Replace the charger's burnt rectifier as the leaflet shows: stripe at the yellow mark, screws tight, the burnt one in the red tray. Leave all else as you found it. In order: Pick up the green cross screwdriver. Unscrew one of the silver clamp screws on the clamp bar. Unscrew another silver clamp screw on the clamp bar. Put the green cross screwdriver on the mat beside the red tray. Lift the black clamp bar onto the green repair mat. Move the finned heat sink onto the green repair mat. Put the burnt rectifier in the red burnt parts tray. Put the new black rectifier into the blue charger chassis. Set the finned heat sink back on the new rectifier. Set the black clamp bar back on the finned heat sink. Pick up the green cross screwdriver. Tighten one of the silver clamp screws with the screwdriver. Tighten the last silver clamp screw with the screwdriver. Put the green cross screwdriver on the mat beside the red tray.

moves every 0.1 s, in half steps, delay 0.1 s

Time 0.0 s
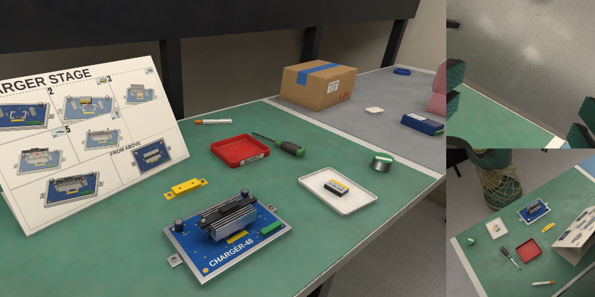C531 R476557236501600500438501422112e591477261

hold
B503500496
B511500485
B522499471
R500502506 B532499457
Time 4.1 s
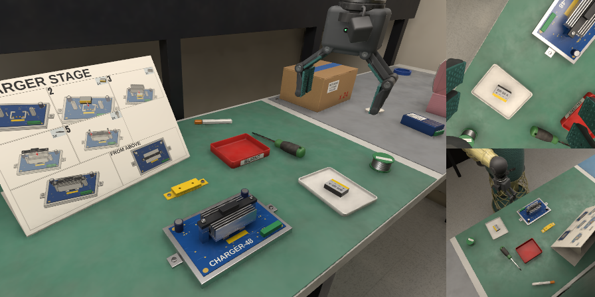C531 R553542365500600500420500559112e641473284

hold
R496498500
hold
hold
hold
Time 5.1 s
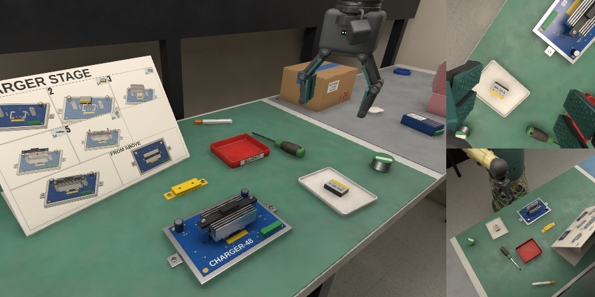C531 R554545371500600500413500549062e642477292

R512558595500440500500e504562584
R511562601502436500500e500568584
R513562603502436500500e497570580
R513562603502434500500e493570578
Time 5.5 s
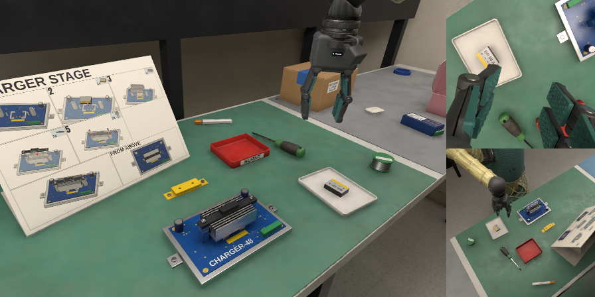C531 R556556389500600500401500513054e642488306

R513564603502434500500e487572573
R511564601502436500500e482572567
R511560599502438500500e478572563
R510552587502444500500
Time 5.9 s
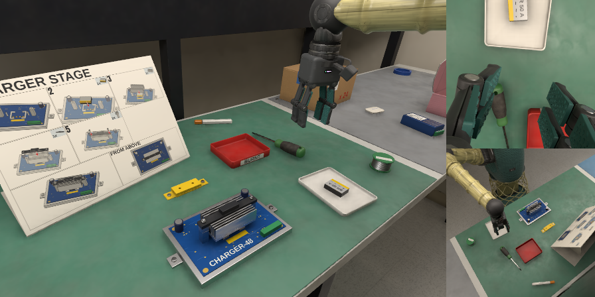C531 R559572414500600499409500459054e638508326

R509544571502454500500
R505526544504472500500
R501510520504486500500
R500500506
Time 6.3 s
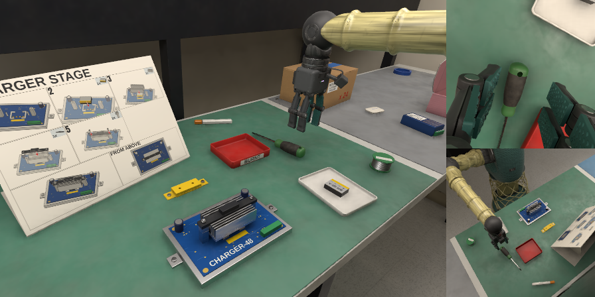C531 R561580427500600499425500434054e634515332

R498498500
R498498500500500500500
hold
hold
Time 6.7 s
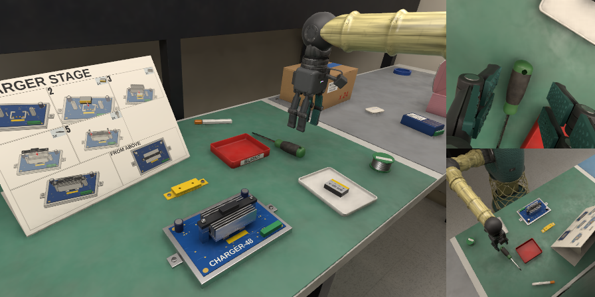C531 R561580428500600500426500433054e634516332

R496506500502500502500
R494518504
R487546511506500504500
R481572519510500507500e509530515
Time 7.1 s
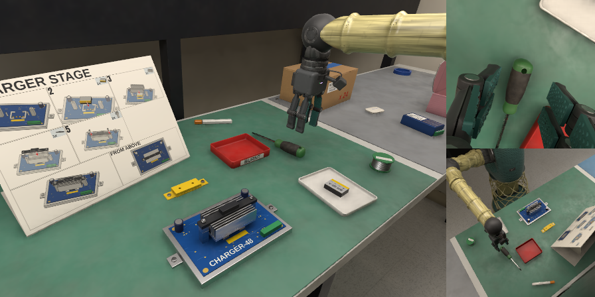C531 R561582428499600501426500433054e634516332

R483582517508500507500e511536519
R489578513506500506500
R494556506
R496536500
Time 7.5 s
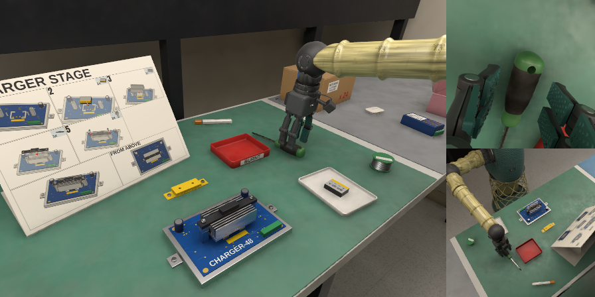C531 R557599432495600506426500433054e635523336

R498518498
R500508500
R500502500
hold
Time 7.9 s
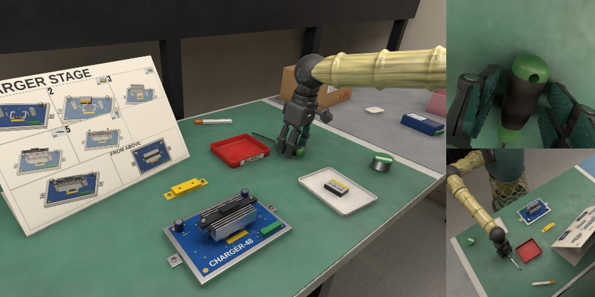C531 R557604432494600506426500433054e635524337

hold
hold
R500500500500500500460
R500500500500500500460
R500498498500500500460
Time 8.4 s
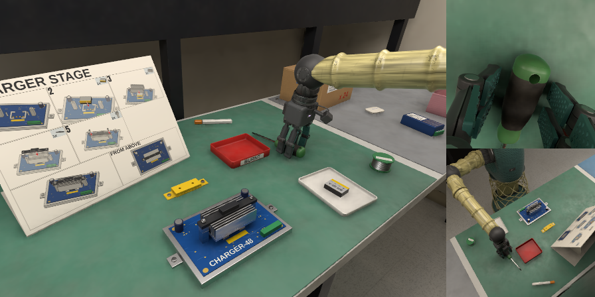C531 R557604432494600506426500433051e635524337

R500498498500500500467
hold
hold
R498496500
R498490500
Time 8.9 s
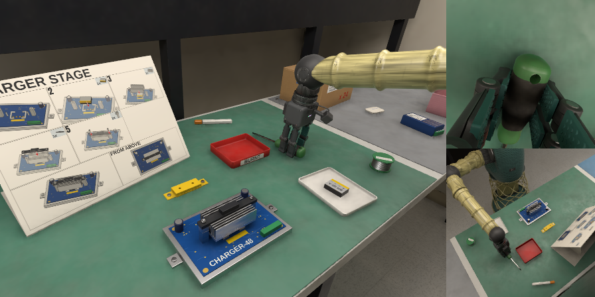C531 R557604432494600506426500433032e635524337

R498476498
R498454496
R495434486498504498500e495476488
R486424467494508494500e487468483
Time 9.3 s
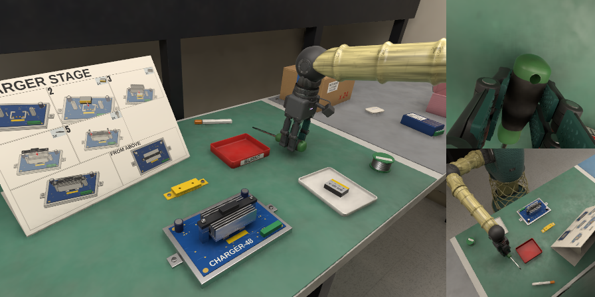C531 R557595431495600506425500434032e635521335

R475422446489514489500
R465418426483520487500
R458420411479522485500
R456420407475524484500
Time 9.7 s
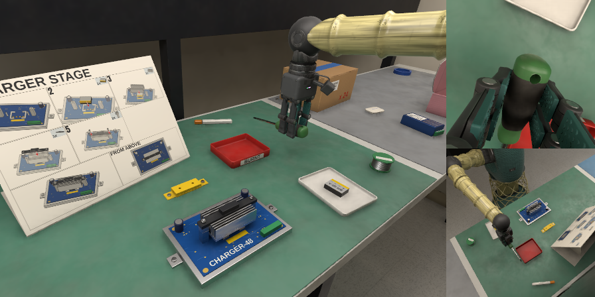C531 R550578416504600495417500445032e628510329

R450422407471528486500e447468480
R444426402469530486500e447476484
R442432402467530486500e445480486
R440436404465532488500e447486490
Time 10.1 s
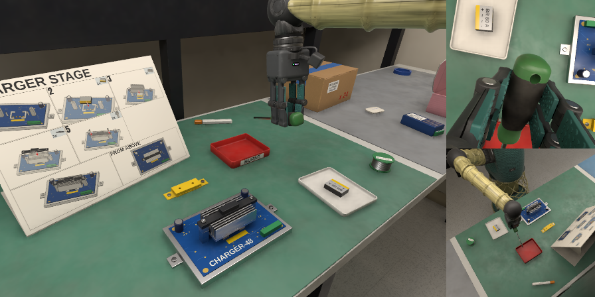C531 R541564398510596476408500461032e620505326

R440440408463534490500e452492493
R440444410458536491500e462496495
R442452412458536493500e476500500
R444460414456538497500
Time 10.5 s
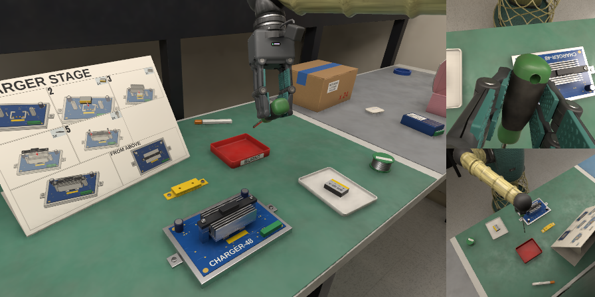C531 R526550376506583445401500490032e609501323

R449466418454540501500
R457470425454540503500
R465476430455540507500
R472484432455540511500
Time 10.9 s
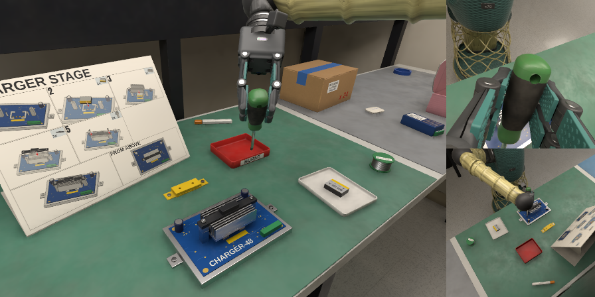C531 R516544359485561422402500519032e614501323

R482494435457540513500
R490508437459540515500
R498520436461540517500
R506530434463538520500
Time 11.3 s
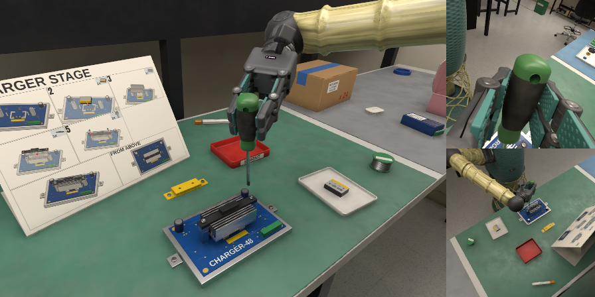C531 R513545344456533416411500546032e634503323

R512542433464538522500e624546504
R519556431468536524500
R522564435472534522500
R522566441477528519500
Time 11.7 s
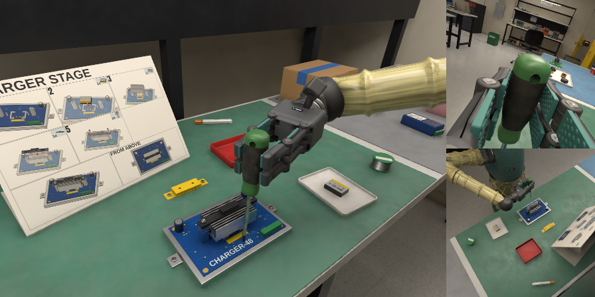C531 R516556330432504427426499568032e658514324

R517556455485520513500
R510536477491512507500
R503518490
hold
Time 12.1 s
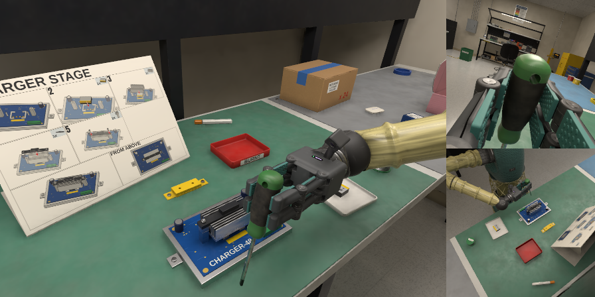C531 R519564323425494434434500575032e667523325

hold
hold
R500502498
R500508500
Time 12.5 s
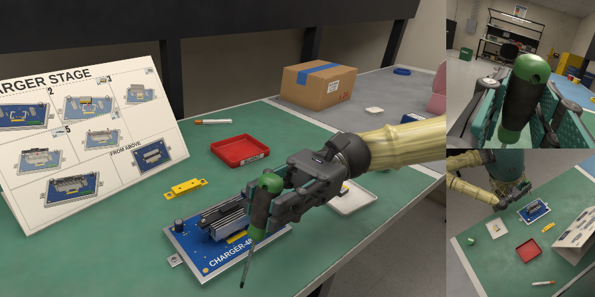C531 R519565323425494434434500575032e668523325

R502518500
R504528504
R513530511502500498500
R521526519504500496500
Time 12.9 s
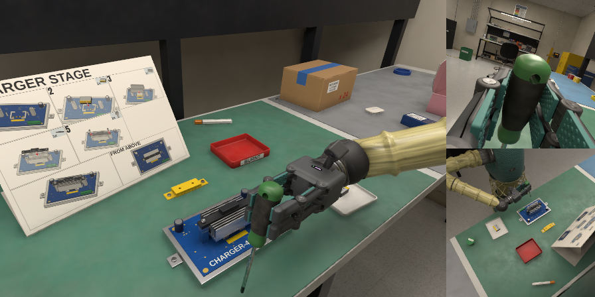C531 R520569324425494434434500575032e667525326

R525516522506500494500
R524518524511500487500
R521520521517500481500
R515518515522500477500
